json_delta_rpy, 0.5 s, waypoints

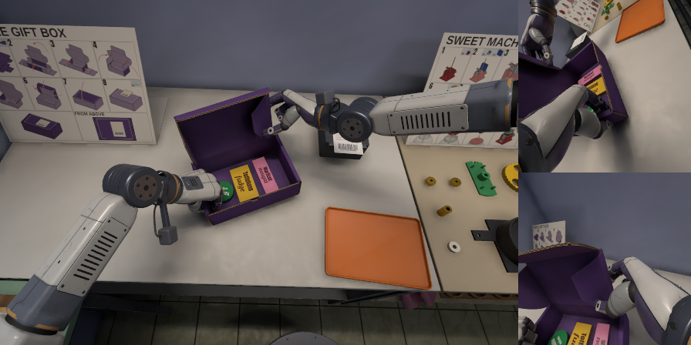R 704 -36 150, 13 76 -63, 99 -8 11, 29, tips 14 21 124, 24 66 126, 6 65 125, -10 40 67, -21 39 60. L 577 143 41, 2 0 -100, -19 98 -1, 3, tips 13 -34 125, 23 -51 125, 5 -54 123, -10 -43 55, -22 -42 51. Camera 314 118 631, 47 -18 -87, -31 -95 3

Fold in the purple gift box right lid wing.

{"right": {"position": {"x": 7.9, "y": 4.5, "z": -4.4}, "rotation": {"roll": 0.0, "pitch": 0.0, "yaw": -0.1}, "grip": 0.24, "thumb": {"thumb_x": 1.6, "thumb_y": 0.5, "thumb_z": 0.0}, "index": {"index_x": 0.1, "index_y": -5.0, "index_z": -0.7}, "middle": {"middle_x": 0.0, "middle_y": -9.6, "middle_z": 0.1}, "ring": {"ring_x": 0.0, "ring_y": 0.0, "ring_z": -0.2}, "little": {"little_x": 0.5, "little_y": 0.1, "little_z": -0.5}}, "left": {"position": {"x": -1.6, "y": 2.1, "z": -17.2}, "rotation": {"roll": 0.2, "pitch": 1.3, "yaw": 0.1}, "grip": 0.00, "thumb": {"thumb_x": 6.8, "thumb_y": -37.3, "thumb_z": -19.4}, "index": {"index_x": -3.3, "index_y": 16.1, "index_z": -8.5}, "middle": {"middle_x": 0.3, "middle_y": 12.7, "middle_z": -6.3}, "ring": {"ring_x": 0.0, "ring_y": 0.5, "ring_z": 0.9}, "little": {"little_x": 0.4, "little_y": -0.1, "little_z": -0.1}}}
